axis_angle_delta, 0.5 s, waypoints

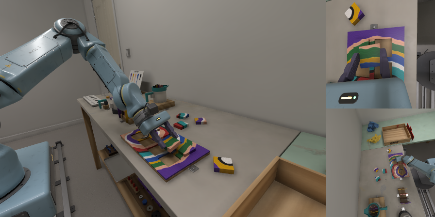R 476 -174 58, 17 -71 -68, -98 -16 -8, 49. Camera 252 -495 302, 56 77 -32, 79 -60 -6

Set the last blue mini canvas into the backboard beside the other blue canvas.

position: -2.4 -1.8 -1.7; rotation: 0.00 -0.04 -1.00 10.2; gripper: 4.3
